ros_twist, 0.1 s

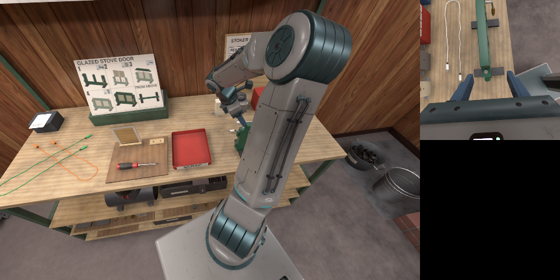R 420 -271 264, -16 -48 -86, -95 33 0, 64. Base. Head -28 50. Camera -9 114 777, 57 -30 -77, -47 -88 0

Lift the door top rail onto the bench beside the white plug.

twist: {linear: {x: -0.057, y: -0.229, z: -0.013}, angular: {x: 0.00, y: 0.00, z: 0.00}}
gripper: {position: 0.064}
cmd_vel: {linear: {x: 0.000, y: 0.000}, angular: {z: 0.00}}
head: {pan: 0.00, tilt: 0.00}
